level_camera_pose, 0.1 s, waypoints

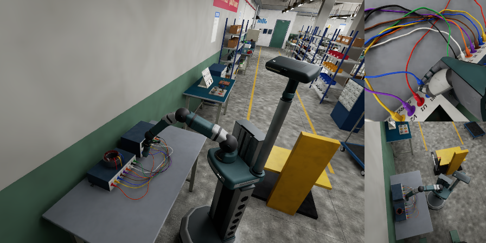R -213 1049 1195, -8 74 67, -27 63 -73, 0, tips 15 36 124, 16 57 124, 7 45 62. Base. Camera 1108, 4 51 86, 100 -8 0
R447762549492574567473563427000t500500500i500500500m500500500 B500500500

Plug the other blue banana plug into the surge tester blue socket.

R446763549492574567472563427000t504513495i502488495m500499501
